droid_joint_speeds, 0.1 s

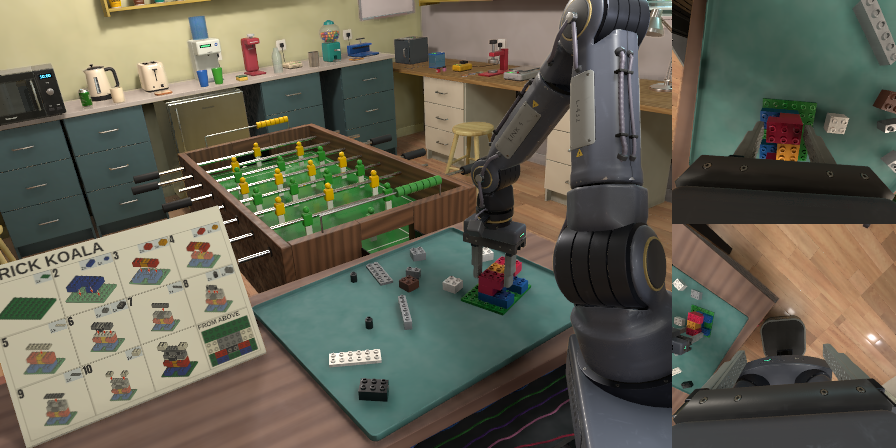R joints 92 -42 96 81 22 95 8, 376 -34 381, 0 0 -100, 0 -100 0, 110. L joints -27 36 -66 121 28 34 100, 344 353 68, 0 0 -100, 44 90 0, 56. Torso joints 571. Base. Camera -637 341 642, 86 29 -41, 28 -96 -10

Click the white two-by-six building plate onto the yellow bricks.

[0.00, 0.00, 0.00, -0.01, 0.00, 0.00, 0.00, 0.00, -0.37, -0.20, -0.44, -0.02, -0.27, 0.28, 0.13, 0.49, -0.001, 0.000, 0.000, 0.00]
